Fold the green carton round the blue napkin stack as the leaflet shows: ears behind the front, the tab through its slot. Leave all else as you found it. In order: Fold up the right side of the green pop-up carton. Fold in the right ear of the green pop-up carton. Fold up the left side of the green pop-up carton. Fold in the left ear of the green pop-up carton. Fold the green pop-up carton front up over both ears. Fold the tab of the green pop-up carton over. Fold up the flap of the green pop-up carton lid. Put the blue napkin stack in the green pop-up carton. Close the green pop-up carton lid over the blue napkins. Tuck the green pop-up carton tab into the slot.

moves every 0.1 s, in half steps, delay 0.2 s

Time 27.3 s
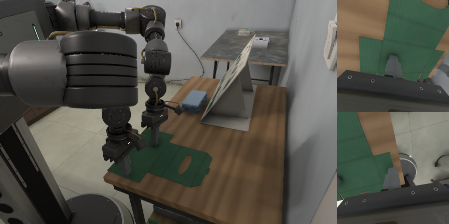C533 R459625367498600494456494410000e474526321 L477631404490597478458476413000e480538475

hold
hold
R491518482488500505500
R484532467480500509500
R487532477484500509500
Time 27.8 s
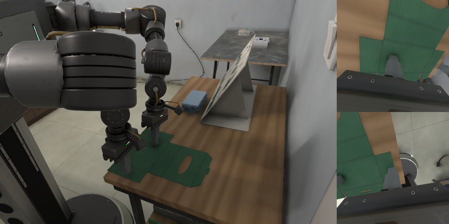C533 R458626366497600493456492410000e474526320 L477631404490597478458476413000e480538475

R498520492
R502512502
R502508504
R504504508
R507502514
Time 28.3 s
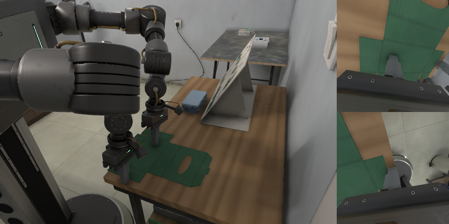C533 R457631363493599486457484411000e474530323 L477631404490597478458476413000e480538475

R509502516
R507500510
R504494508
R504488508
R505482510506500498500
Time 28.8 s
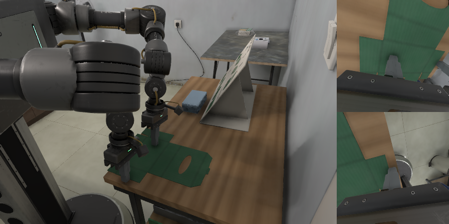C533 R457631364493599485457484411000e475530325 L477631404490597478458476413000e480538475

R507478512510500495500
R509476516516500493500
R509478516518500491500
R507486514
hold
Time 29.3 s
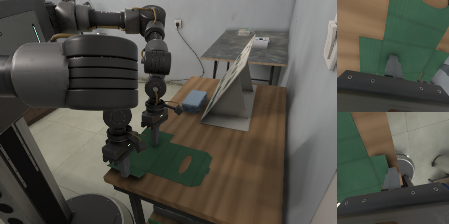C533 R458626366496600492457491410000e474527322 L477631405490597478458476413000e480538475

hold
hold
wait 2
R500500498
hold
hold
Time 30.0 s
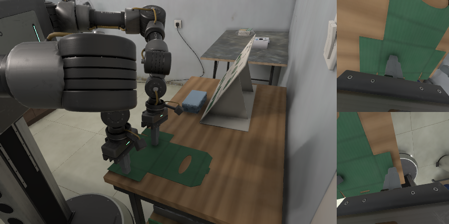C533 R458625367498600495457495410000e474526319 L477631405490597478458476413000e480538475

hold
R493518482490500505500
R486532469482500509500
R489532477484500507500
R498520492
R502512502
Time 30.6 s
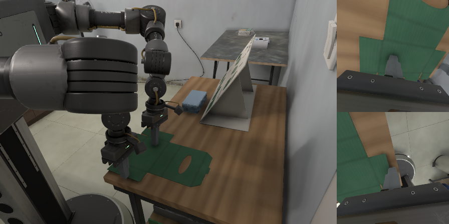C533 R457629363494599488457486411000e474529322 L477631405490597478458476413000e480538475

R502508504
R505504510e501498512
R507502514e501498514
R507502516e501498514
R504500508
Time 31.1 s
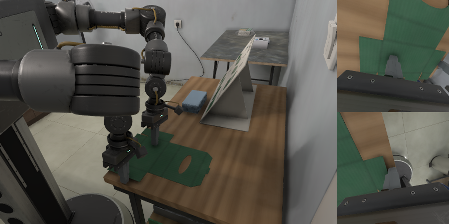C533 R457631363494599486457484411000e475530325 L477631405490597478458476413000e480537475

R504494508
R504488508
R507482510506500498500
R507480512510500495500
R507478514514500493500
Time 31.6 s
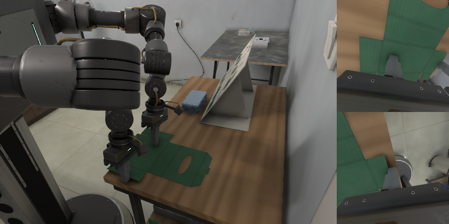C533 R457630364493599485457484411000e475528325 L477631405490597478458476413000e480537474

R509478514516500493500
R507484512514500495500
R504494508
hold
hold
